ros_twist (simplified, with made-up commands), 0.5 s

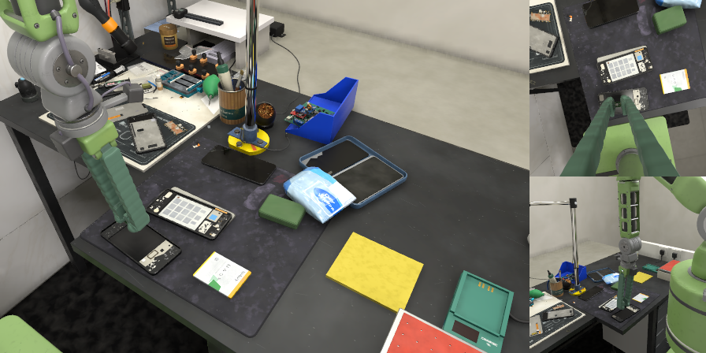R 477 -13 830, 13 -1 -99, -8 -100 0, 15. Camera 169 -486 1387, 63 39 -67, 54 -84 2

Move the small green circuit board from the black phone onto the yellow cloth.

twist: {linear: {x: 0.062, y: -0.160, z: 0.012}, angular: {x: -0.04, y: 0.01, z: -0.02}}
gripper: {position: 0.014}
